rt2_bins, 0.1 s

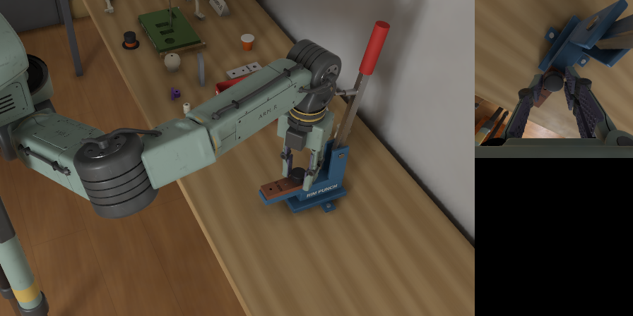R 600 -337 82, 0 0 -100, 36 -93 0, 35. Base. Camera -2 -875 927, 45 54 -71, 78 -63 1

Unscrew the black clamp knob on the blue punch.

0 128 128 128 128 128 131 208 128 128 128
